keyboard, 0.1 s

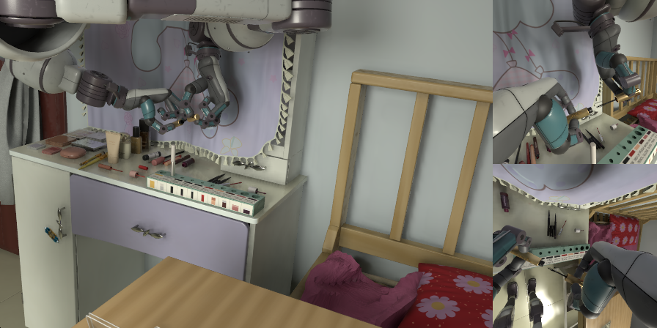R -116 334 1277, -47 67 -58, 79 61 7, 3, tips 24 41 132, 27 72 135, 9 56 78. L -168 386 1392, 67 73 -13, -61 44 -66, 3, tips 25 -41 132, 27 -73 135, 9 -56 79. Base. Camera 551, 3 33 94, 100 -8 0

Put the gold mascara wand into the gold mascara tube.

R> a1 w2 k1 x3 L> x3
